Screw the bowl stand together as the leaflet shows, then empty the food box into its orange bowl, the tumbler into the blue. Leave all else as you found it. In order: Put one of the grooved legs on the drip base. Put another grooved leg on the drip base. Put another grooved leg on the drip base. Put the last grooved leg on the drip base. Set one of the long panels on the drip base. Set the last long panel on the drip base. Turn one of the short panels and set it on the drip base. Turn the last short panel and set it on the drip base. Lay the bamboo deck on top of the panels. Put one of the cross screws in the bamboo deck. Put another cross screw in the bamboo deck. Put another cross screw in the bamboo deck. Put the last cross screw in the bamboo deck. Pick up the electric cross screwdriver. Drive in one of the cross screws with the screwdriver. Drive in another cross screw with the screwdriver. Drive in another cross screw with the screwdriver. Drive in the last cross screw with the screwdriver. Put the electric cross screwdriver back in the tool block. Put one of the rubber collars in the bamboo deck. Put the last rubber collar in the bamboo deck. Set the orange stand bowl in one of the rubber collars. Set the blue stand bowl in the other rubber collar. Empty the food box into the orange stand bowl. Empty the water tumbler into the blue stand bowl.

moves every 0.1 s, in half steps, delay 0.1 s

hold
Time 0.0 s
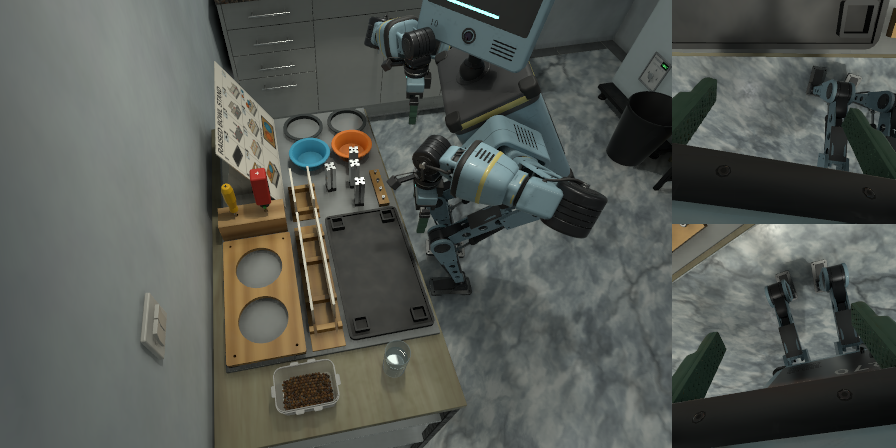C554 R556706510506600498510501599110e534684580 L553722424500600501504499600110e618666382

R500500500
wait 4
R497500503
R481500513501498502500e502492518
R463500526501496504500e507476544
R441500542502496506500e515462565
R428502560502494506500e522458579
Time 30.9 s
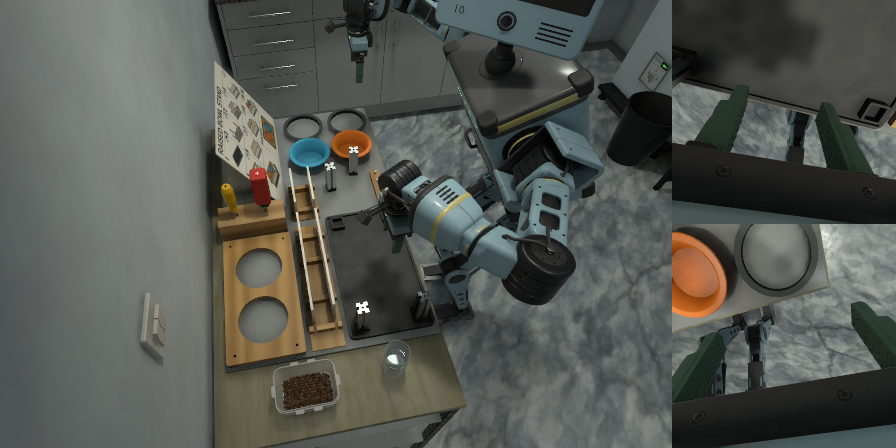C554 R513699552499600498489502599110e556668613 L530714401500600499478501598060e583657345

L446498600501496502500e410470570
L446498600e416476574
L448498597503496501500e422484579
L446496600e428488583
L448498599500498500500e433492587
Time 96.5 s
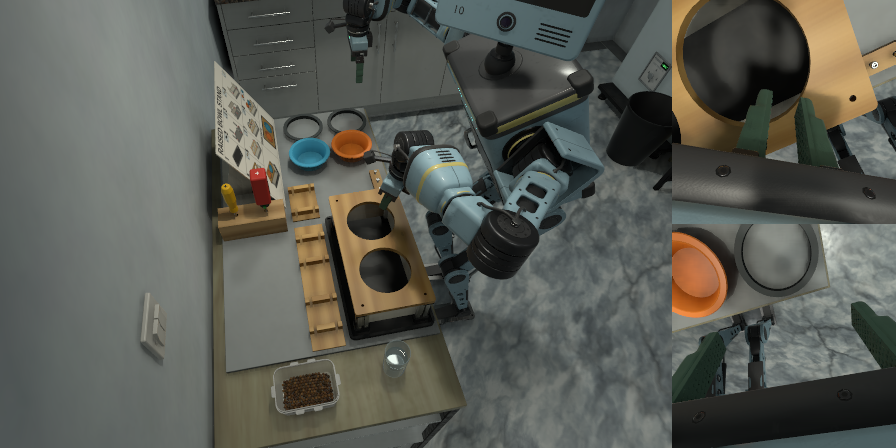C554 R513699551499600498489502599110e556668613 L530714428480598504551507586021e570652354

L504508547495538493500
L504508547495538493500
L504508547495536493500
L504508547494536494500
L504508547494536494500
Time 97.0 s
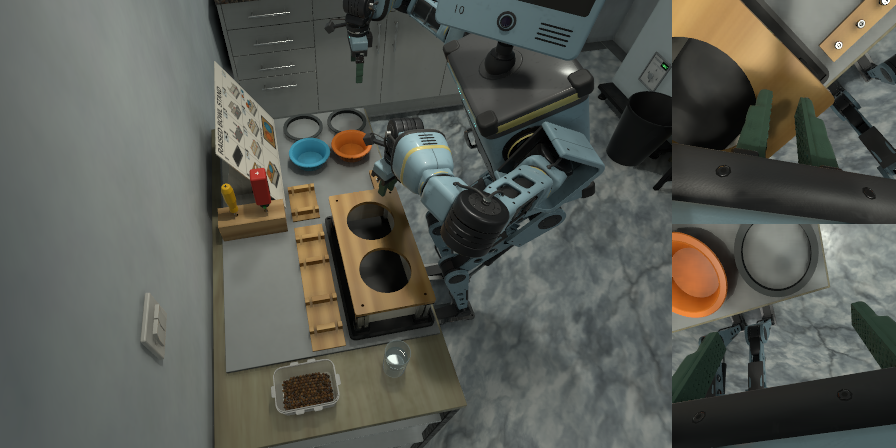C554 R513699551499600498489502599110e556668613 L532716441488599505578506563021e559650364

L506508547495536493500
L504508547495536491500e466498546
L503514545495536491500e465502551
L503530545495536493500e464514549
L503554539496530495500e466524546
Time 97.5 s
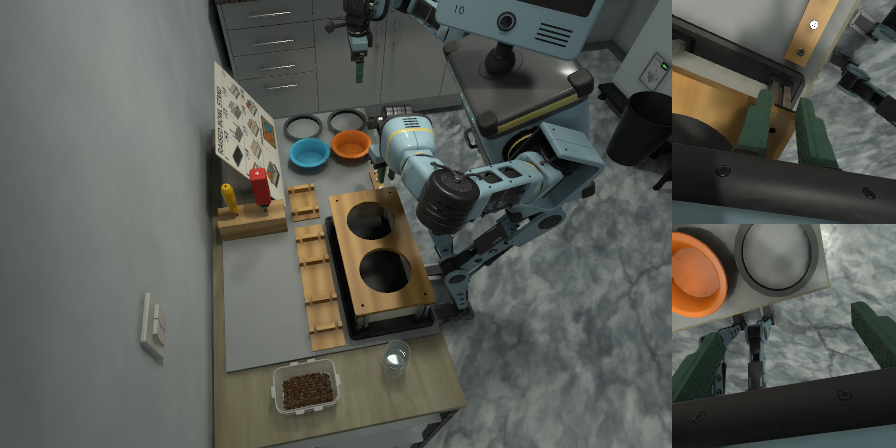C554 R513699552499600498489502599110e556668613 L533719455497600501595502530021e547651380

L502580525497518497500
L501584510499510498500
L501568502
L500542500
L500520500
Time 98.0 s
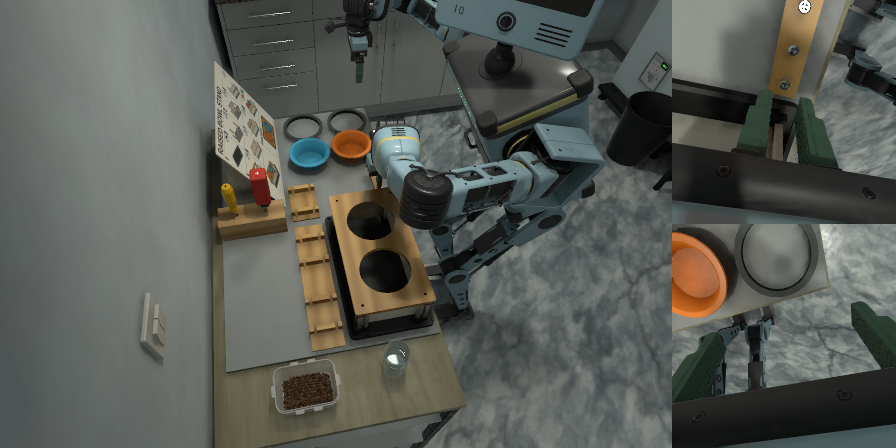C554 R513699551499600498489502599110e556668613 L534738459500600500599500517021e542661385

hold
hold
L500516500
L500532500
L500536500
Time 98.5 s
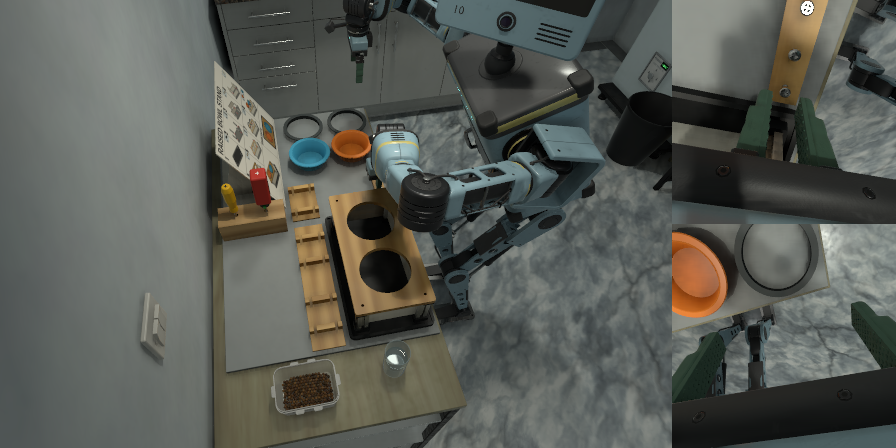C554 R513699552499600498489502599110e556668613 L534742459500600500599500517021e541664385

L500530500e495510510
L500518500e498502505
hold
hold
hold
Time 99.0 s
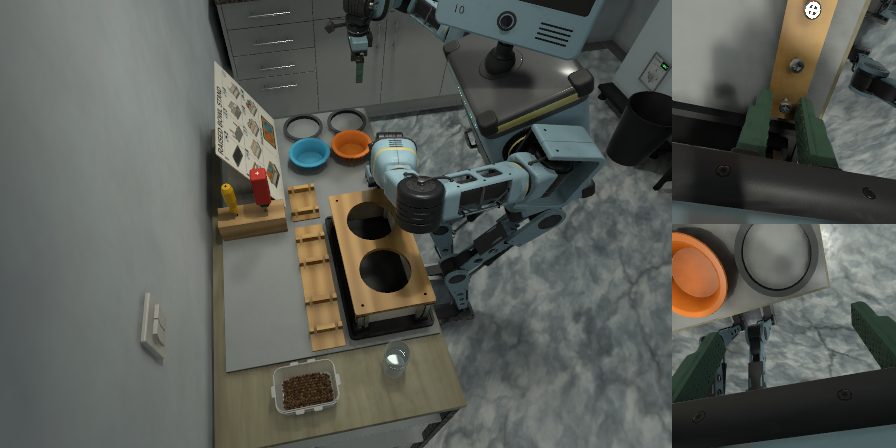C554 R513699552499600498489502599110e556668613 L534747460500600500599500517021e541665386

L502500499500500500478
hold
L500500500
hold
L500488500
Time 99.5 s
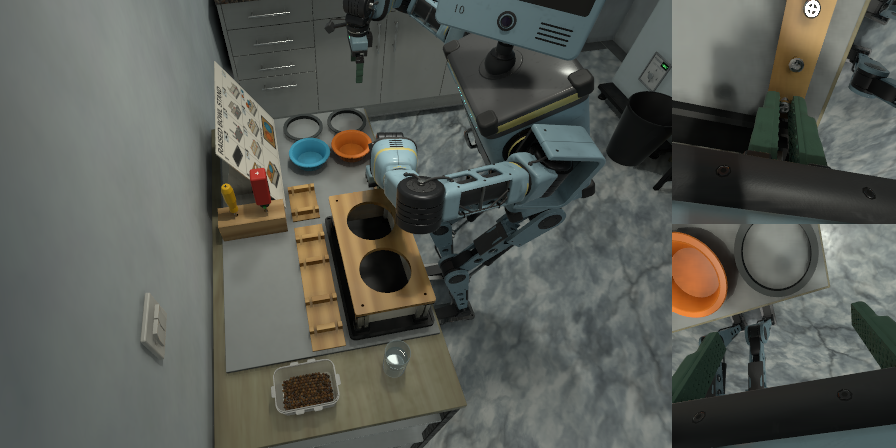C554 R513699552499600498489502599110e556668613 L534747460500600500599500517010e541666386

L501466502
L501438502
L500414500
L500398494
L498394484e527440482
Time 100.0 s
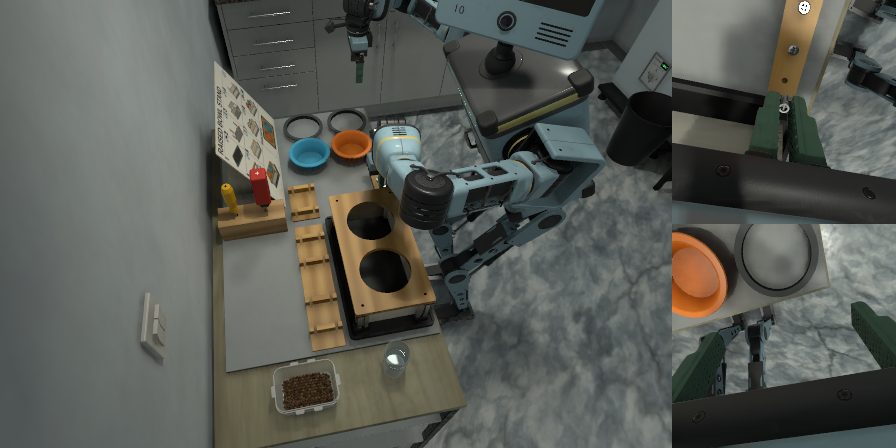C554 R513699552499600498489502599110e556668613 L534729459499600500599501517009e544656383

L494402464
L489420438
L484444414
L481468399
L479484393e560510425
